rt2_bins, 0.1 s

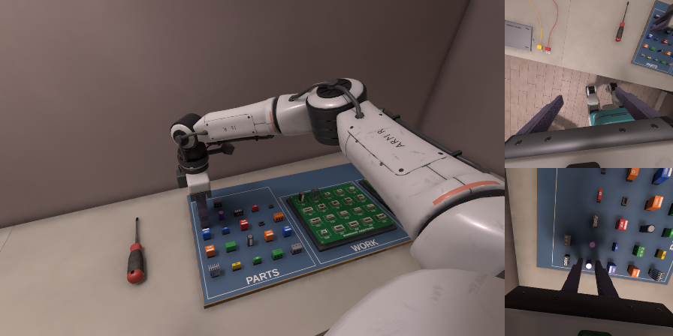R 575 -282 35, 0 0 -100, -91 41 0, 30. L 349 130 397, 0 0 -100, 0 -100 0, 128. Base. Head -42 34. Camera 135 -60 523, 61 -56 -57, -68 -74 0

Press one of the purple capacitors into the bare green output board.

0 128 128 128 128 128 128 255 128 128 128 128 128 128 0 128 128 128 128 128
